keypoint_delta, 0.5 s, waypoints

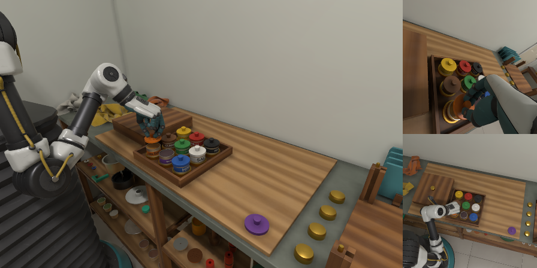R -178 344 691, 0 100 0, 100 0 10, 10, tips 15 33 124, 23 58 125, 6 57 125, -10 43 56, -22 42 51. Base. Camera 456, -2 45 89, 100 3 0

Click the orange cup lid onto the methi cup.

R499500503511501500491500498t501514496i499494498m500494497r500499500l501500500 B500500500
